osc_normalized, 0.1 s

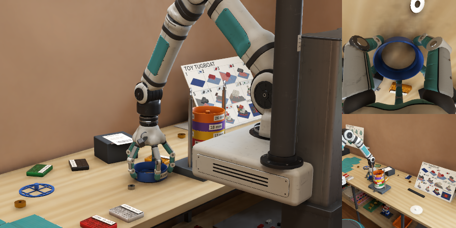R 556 -48 27, 0 0 -100, 91 -40 0, 110, tips 0 -64 147, 59 -19 147, 36 50 147, -37 51 147, -61 -20 147. Base. Camera -637 1180 646, 65 -72 -25, -74 -67 0

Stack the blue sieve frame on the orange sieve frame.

[0.000, 0.000, 0.000, 0.000, 0.000, 0.000, -0.17, 0.000, 0.030, 0.000, -0.091, 0.026, -0.006, -0.055, -0.082, -0.009, 0.061, -0.075, -0.006, 0.091, 0.024, -0.006, 0.000, 0.000, 0.000]
